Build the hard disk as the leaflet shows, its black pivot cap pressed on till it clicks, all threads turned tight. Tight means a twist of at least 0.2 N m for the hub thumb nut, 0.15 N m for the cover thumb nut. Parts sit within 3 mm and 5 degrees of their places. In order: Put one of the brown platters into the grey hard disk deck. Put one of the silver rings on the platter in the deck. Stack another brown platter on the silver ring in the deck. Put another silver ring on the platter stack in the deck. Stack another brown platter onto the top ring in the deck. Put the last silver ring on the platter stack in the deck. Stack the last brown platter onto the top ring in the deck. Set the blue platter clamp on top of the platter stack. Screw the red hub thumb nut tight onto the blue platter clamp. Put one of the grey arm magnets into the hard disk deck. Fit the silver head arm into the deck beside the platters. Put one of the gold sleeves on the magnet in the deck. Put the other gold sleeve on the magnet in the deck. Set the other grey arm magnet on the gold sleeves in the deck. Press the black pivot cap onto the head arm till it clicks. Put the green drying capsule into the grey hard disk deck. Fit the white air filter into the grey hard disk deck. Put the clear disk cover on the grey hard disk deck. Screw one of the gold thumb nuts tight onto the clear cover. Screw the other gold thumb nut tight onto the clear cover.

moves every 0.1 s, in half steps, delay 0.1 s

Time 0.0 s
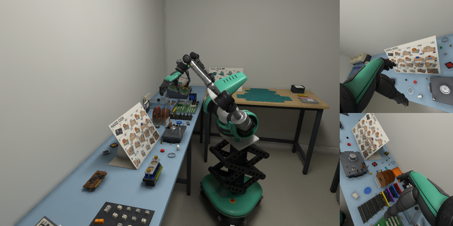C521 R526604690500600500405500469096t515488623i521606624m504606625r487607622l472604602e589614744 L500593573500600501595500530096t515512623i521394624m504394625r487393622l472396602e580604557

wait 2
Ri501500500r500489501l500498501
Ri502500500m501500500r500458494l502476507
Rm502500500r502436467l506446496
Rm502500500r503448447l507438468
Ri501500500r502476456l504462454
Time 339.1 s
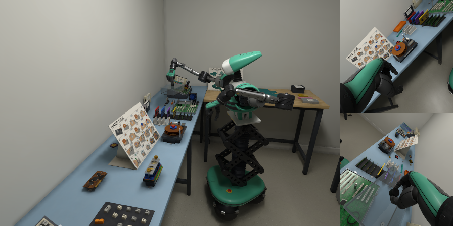C521 R505628755500600500472500404011t515529624i515566625m506545562r490542556l478542551e583616777 L564634563500600500588500452021t515478625i515428626m507457574r490460566l479461560e665605546

R502512499
hold
hold
R500498500
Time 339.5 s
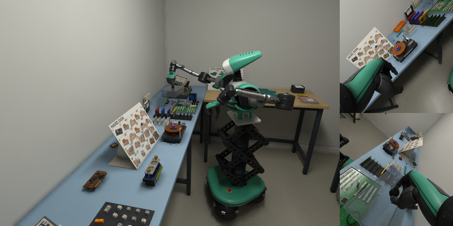C521 R506631754500600500478500403011t515529624i515566625m506545562r490542556l478542551e582618777 L564634563500600500588500453021t515478625i515428626m507457574r490460566l479461560e665605546

B500504501
B500510503
B500517506
B500524508
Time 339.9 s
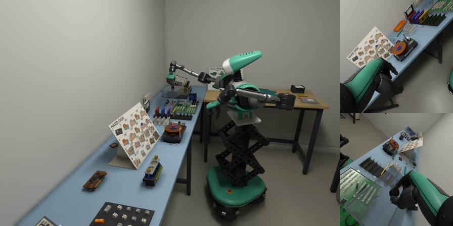C521 R505631752501600499478499402011t515529624i515566625m506545562r490542556l478542551e582618775 L565634561500600500588500453021t515478625i515428626m507457574r490460566l479461560e666605545

B499531510
B499537511
B499543513
B499548515
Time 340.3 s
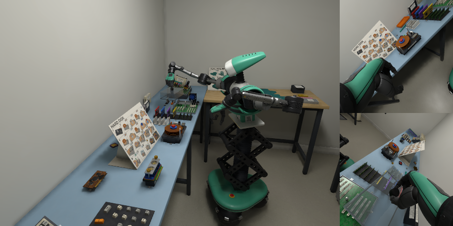C521 R503631733501600499481500402011t515529624i515566625m506545562r490542556l478542551e579618761 L569634544500600500590500456021t515478625i515428626m507457574r490460566l479461560e670605533

B499552517
B499555518
B498558518
B498560519
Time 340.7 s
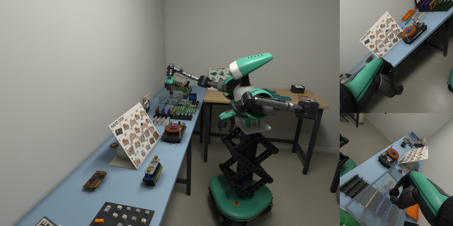C521 R501631703501600500486500401011t515529624i515566625m506545562r490542556l478542551e576618735 L577634517500600500592500460021t515478625i515428626m507457574r490460566l479461560e678605512

B498562520
B498562520
B498561519
B499559519
